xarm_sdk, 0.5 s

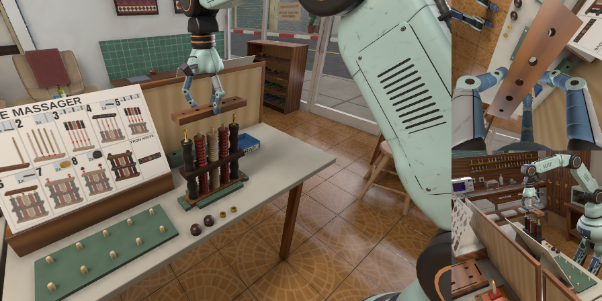R 562 -2 1129, -1 0 -100, 100 -1 -1, 55, tips 0 -43 147, 26 17 145, -27 17 145. Base. Camera 31 322 1360, 69 -50 -53, -59 -80 -2
arm.set_servo_cartesian([561.9, -1.7, 1129.2, -179.5, 0.1, 89.5])
arm.set_gripper_position(328)
arm.move_thumb(0.0, -43.3, 146.5)
arm.move_index(26.4, 17.0, 145.1)
arm.move_middle(-26.5, 17.0, 145.5)
base.move(0.0, 0.0, 0.0)

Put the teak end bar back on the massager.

arm.set_servo_cartesian([563.0, -1.0, 1107.1, -179.7, 0.0, 89.6])
arm.set_gripper_position(236)
arm.move_thumb(0.0, -24.8, 142.3)
arm.move_index(26.4, 5.0, 143.1)
arm.move_middle(-26.5, 5.0, 143.5)
base.move(-0.1, 0.0, 0.0)
